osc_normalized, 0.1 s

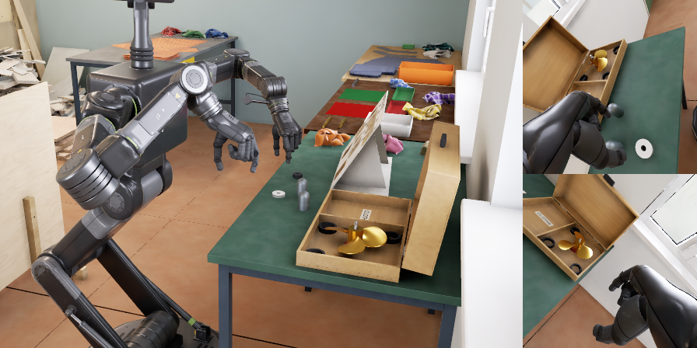R 390 -236 1082, 0 0 -100, 97 23 0, 41, tips 15 8 124, 15 85 126, 6 43 74, -10 40 66, -21 39 60. L 345 256 943, 0 0 -100, -72 70 0, 39, tips 15 -10 125, 15 -83 126, 6 -43 74, -10 -40 66, -21 -39 59. Base. Camera 875 -1418 1556, -32 88 -36, 94 34 2

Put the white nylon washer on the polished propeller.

[0.000, 0.000, 0.000, 0.000, 0.000, 0.000, 0.14, 0.000, 0.000, 0.000, 0.000, 0.000, 0.000, 0.000, 0.000, 0.000, 0.000, 0.000, 0.000, 0.000, 0.000, 0.000, -0.025, 0.020, -0.037, -0.002, -0.003, 0.000, 0.20, 0.000, 0.000, 0.000, 0.000, 0.000, 0.000, 0.000, 0.000, 0.000, 0.000, 0.000, 0.000, 0.000, 0.000, 0.000, 0.000, 0.000, 0.000]
